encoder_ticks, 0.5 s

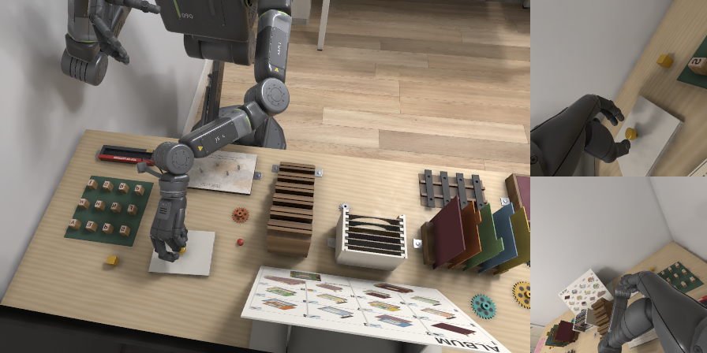R joints 79 4 -23 124 43 -111 119, 427 26 402, 21 93 -32, 93 -29 -22, 96, tips 15 -12 123, 21 106 124, 4 106 125, -13 107 122, -28 104 102. L joints 72 10 -51 56 16 -64 22, 747 141 54, 25 28 -93, -96 18 -21, 33, tips 15 -24 124, 24 -72 125, 6 -72 125, -10 -40 66, -21 -39 60. Torso joints 246. Base. Camera 947 431 860, -47 -14 -87, -23 97 -3
2947,2095,1791,3457,2541,785,3406,96,15,-12,123,21,106,124,4,106,125,-13,107,122,-28,104,102,2871,2166,1472,2686,2226,1315,2299,33,15,-24,124,24,-72,125,6,-72,125,-10,-40,66,-21,-39,60,246,0,0,2048

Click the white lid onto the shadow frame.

2947,2095,1791,3456,2540,786,3406,96,15,-12,123,21,106,124,4,106,125,-13,107,122,-28,104,102,2848,2164,1468,2677,2209,1341,2312,35,15,-21,124,24,-71,125,6,-71,125,-10,-41,66,-21,-39,59,246,0,0,2048
